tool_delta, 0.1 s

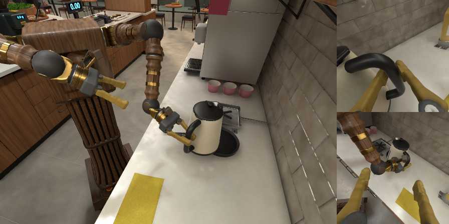R -148 309 465, 79 58 22, 25 3 -97, 100. L 87 480 419, 74 27 -62, -65 3 -76, 15. Camera 659, 1 64 77, 100 -1 0

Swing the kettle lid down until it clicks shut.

R500499499500500500500 L510460529509500503485
